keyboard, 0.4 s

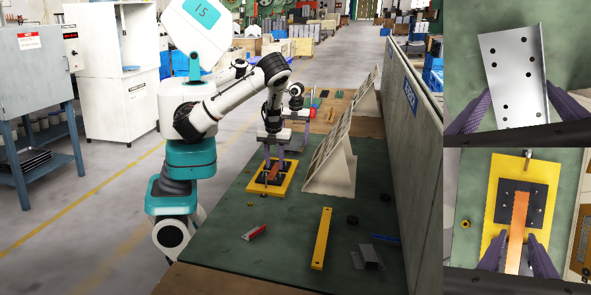R 197 615 1366, 6 99 16, 93 0 -36, 42. L 338 634 1688, -1 100 0, 94 1 -35, 102. Base. Camera 668, -1 36 93, 100 3 0

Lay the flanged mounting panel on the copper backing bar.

R> a3 r40 s62 k2 e12 j1 x10 L> a17 r55 s57 x10
